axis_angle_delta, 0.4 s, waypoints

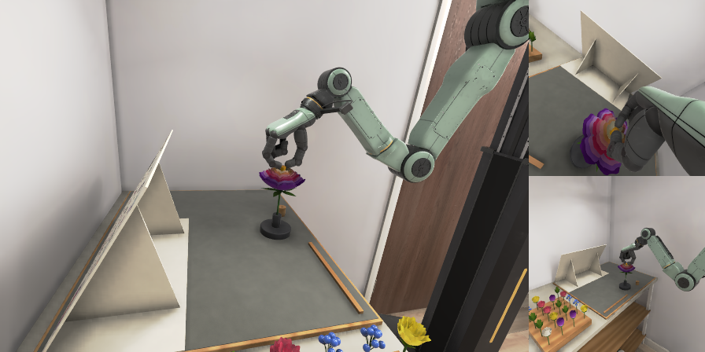R 598 169 203, 1 0 -100, 93 38 1, 1, tips 22 40 129, 24 68 131, 8 54 76, -13 52 68. Base. Camera 577 836 391, 9 -95 -31, -99 -13 9

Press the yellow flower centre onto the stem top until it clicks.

position: 0.0 0.0 -0.2; rotation: -0.12 0.93 -0.34 0.4; gripper: 0.0; thumb: 0.3 2.3 -1.2; index: 0.5 -2.0 -1.3; middle: 0.0 0.0 0.1; ring: 0.0 0.0 0.0
base: 0.0 0.0 0.0
